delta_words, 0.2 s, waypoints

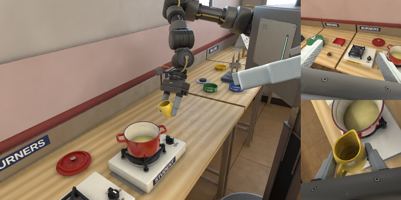R 47 396 683, -32 83 -46, -59 21 78, 55. L 125 106 264, -93 31 20, 31 34 89, 110. Camera 1464, -3 45 89, 100 6 0

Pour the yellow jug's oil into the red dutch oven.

R right 42 down 22 away 60 tipnear 4 ccw 7 tipleft 15 close 10 L right 1 near 1 tipaway 0
